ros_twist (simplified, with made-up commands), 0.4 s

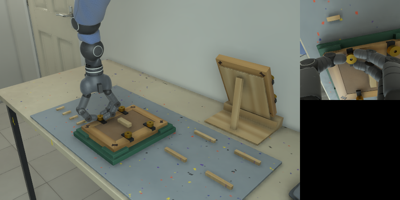R 675 -78 62, 1 0 -100, 97 -25 1, 15, tips 0 -19 159, 15 17 160, -15 19 161. Base. Camera 154 -921 614, 61 66 -44, 73 -68 -1

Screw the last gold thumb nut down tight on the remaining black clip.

twist: {linear: {x: 0.000, y: 0.003, z: 0.000}, angular: {x: 0.01, y: 0.00, z: -0.83}}
gripper: {position: 0.001}
thumb: {thumb_x: 0.000, thumb_y: 0.015, thumb_z: -0.013}
index: {index_x: 0.000, index_y: -0.014, index_z: -0.007}
middle: {middle_x: 0.000, middle_y: -0.015, middle_z: -0.008}
cmd_vel: {linear: {x: 0.000, y: 0.000}, angular: {z: 0.000}}
